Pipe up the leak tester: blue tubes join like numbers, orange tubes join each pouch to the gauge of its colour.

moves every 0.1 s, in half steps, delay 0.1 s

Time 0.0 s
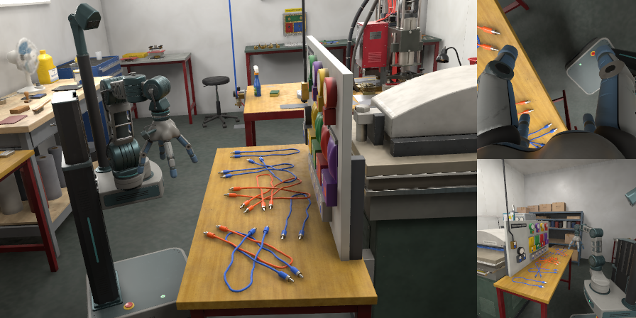C521 R430633595500600500465500594160t500407658i593500658m500593658r407500658e382577644

hold
R500496500
R500486500e500486500
R501472502e499470498
R500458500e500458500
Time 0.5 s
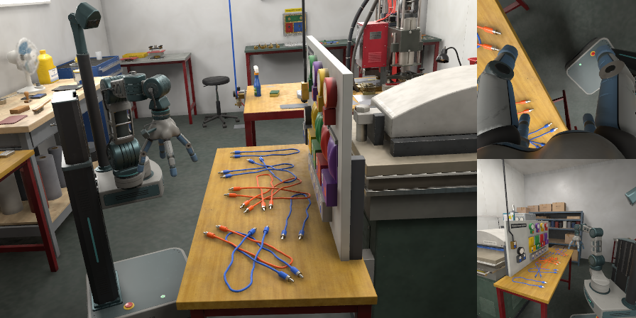C521 R430631595500600500465500594160t500407658i593500658m500593658r407500658e382576644

R500448500e504454509
R500442500e505452513
R500444500e504454509
R500446500e501454504
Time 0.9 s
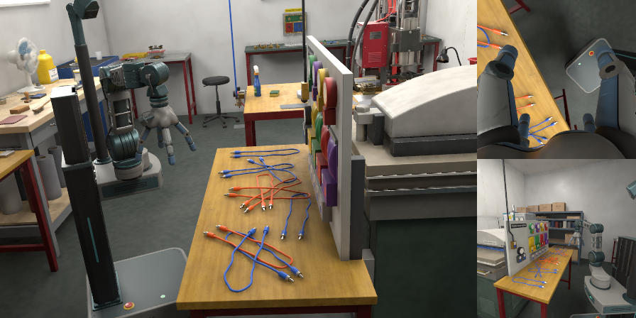C521 R430620595500600499465501594160t500407658i593500658m500593658r407500658e383566645

R500452500e501456497
R500452500e500456496
R500452500e500456496
R500450500e502454499
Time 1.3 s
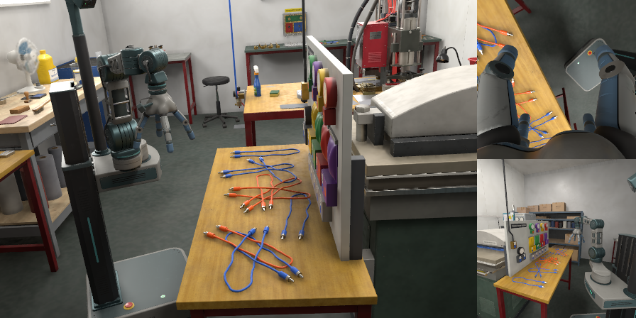C521 R430610595500600499465500594160t500407658i593500658m500593658r407500658e383556646

R500452500e501456497
R500454500e500456496
R500460500e497456488
R500470500e495462483
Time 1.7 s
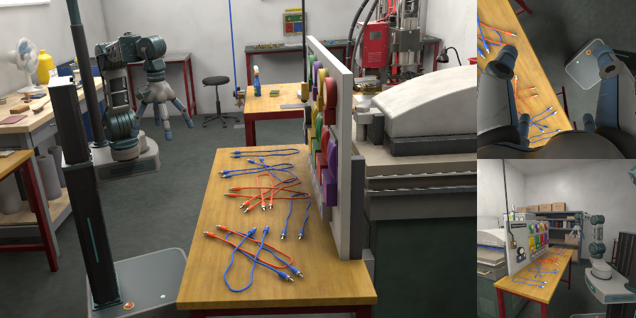C521 R430600595500600499465500594160t500407658i593500658m500593658r407500658e383546646

R500484500e497480488
hold
hold
R507504506501498497500t500508500i492500500m500492500r508500500e526500511
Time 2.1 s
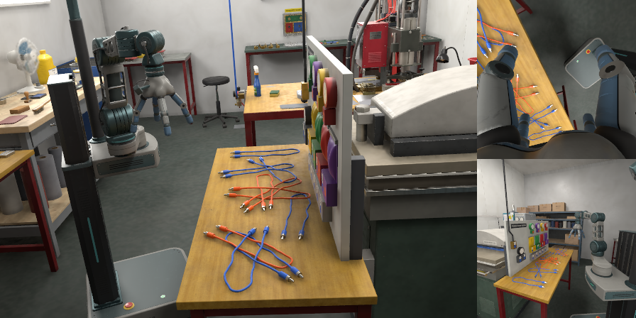C521 R430597595500600500465500594160t500407658i593500658m500593658r407500658e382541643

R510506515502496495500t500512500i488500500m500488500r512500500e547498520
R513508523502494495500t500511500e540498519
R516508528503494492500t500511499i490500499m500490499r510500499e520500511
R525514546507488486500t500511500i489500500m500489500r511500500e499498520
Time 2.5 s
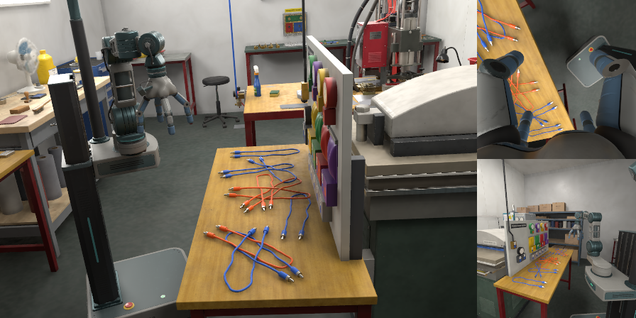C521 R432598598504600501462500593145t500418658i582500658m500582658r418500658e388541647

R543522569511482478500t500511500i489500500m500489500r511500500e486494534
R553526584512478471500t500512500i488500500m500488500r512500500e481496544
R557528587511478470500t500512500i489500500m500489500r511500500e480498547
R559530588511476468500t500511500i489500500m500489500r511500500
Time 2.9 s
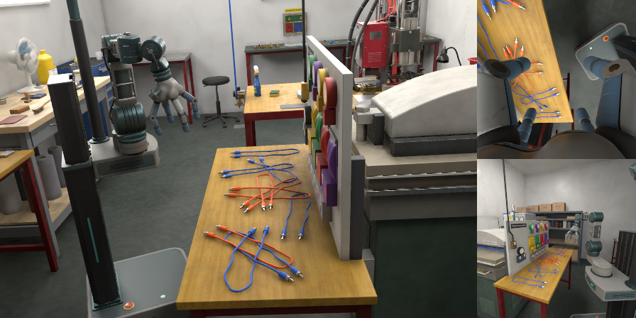C521 R442603613519598510451501587118t500433658i570500658m500569658r430500658e387541653

R559528593510476466500t500512500i489500500m500489500r511500500
R558528591507478465500t500512500i489500500m500489500r511500500
R558528591507478465500t500512500i488500500m500489500r511500500
R556528587506480465500t500512500i488500500m500488500r512500500
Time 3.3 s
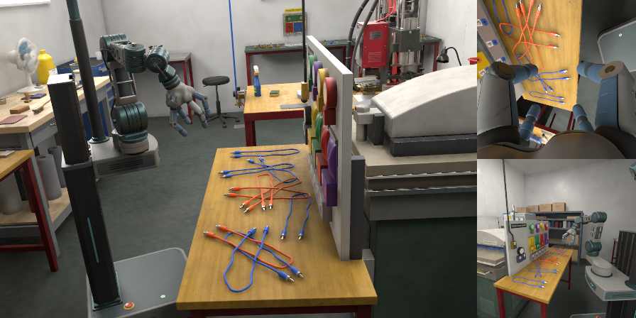C521 R455609633539590521438509578091t500447658i557500658m500557658r443500658e383541663

R552526582504482468500t500512500i488500500m500488500r512500500
R546522572503484471500t500513500i488500500m500488500r512500500
R538518558501488476500t500506500i487500500m500487500r513500500
R527514541501492482500t500505500i493500500m500493500r511500500
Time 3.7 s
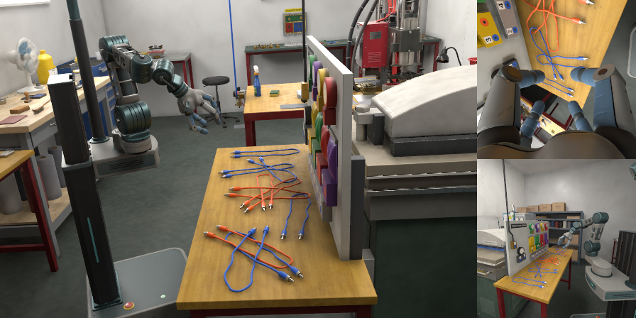C521 R466614649554579529432521570063t500462658i543500658m500544658r456500658e380542668

R517508527501494487500t500513496i481500494m500481494r519500494
R508504514t500502500i496500500m500496500r504500500
Rt500512495i481500493m500481493r518500493
Rt500495502i504500502m500504502r495500502
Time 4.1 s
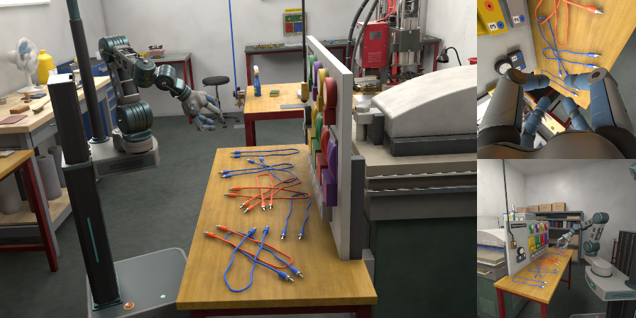C521 R469615654559574532431526567042t500470656i530500656m500531656r470500656e380543670

Ri505500502
hold
B500500496
B500500489
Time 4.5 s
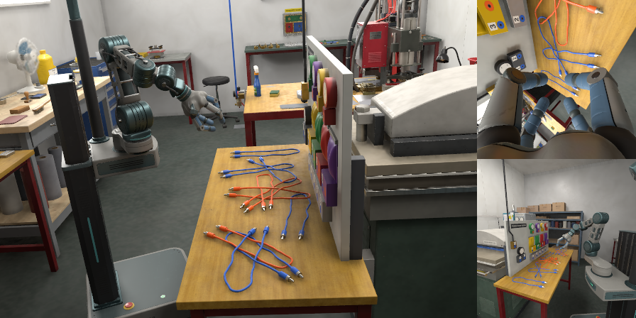C521 R469615654559574532431526568048t500466658i533500657m500533657r467500657e380543670

B500500481
B500500474
B500500467
R499500498 B500500461
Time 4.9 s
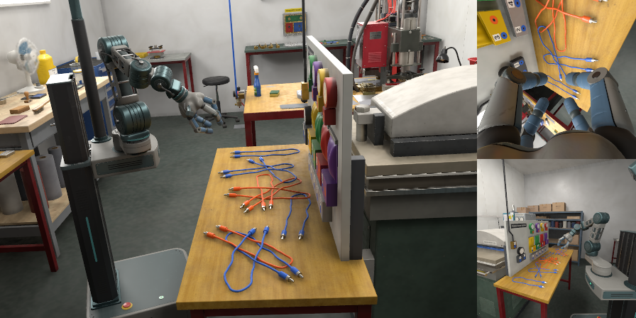C521 R466615646561574527436526573049t500466658i534500658m500534657r466500657e379543668

B500500455
B500500449
B500500443
B500500438
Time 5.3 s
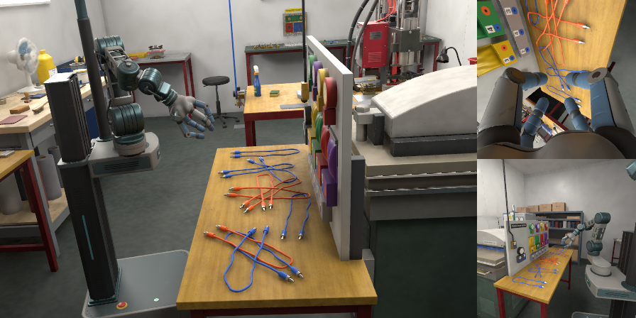C521 R460615632564574519446526580049t500466658i534500658m500534657r466500657e376543666

B500500434
B500500430
B500500426
R499500499 B500500422
